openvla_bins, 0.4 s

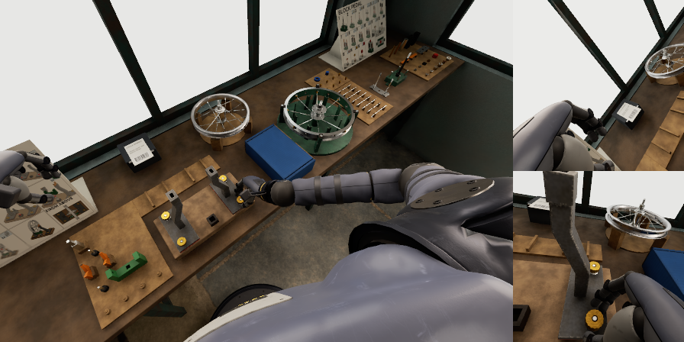R -52 97 786, -41 61 68, -33 -79 52, 33, tips 15 23 124, 24 71 126, 7 71 125, -10 40 66, -22 39 60. L -417 28 452, -4 36 93, 20 91 -35, 33, tips 15 -23 124, 24 -71 126, 6 -71 126, -10 -40 66, -21 -39 60. Base. Head -27 57. Camera 774, 0 -55 -84

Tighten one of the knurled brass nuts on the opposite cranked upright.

128 129 128 126 128 131 58 128 131 128 128 121 128 128 122 127 128 128 128 128 128 128 128 128 128 128 128 128 88 128 128 128 128 128 128 128 128 128 128 128 128 128 128 128 128 128 128 128 128
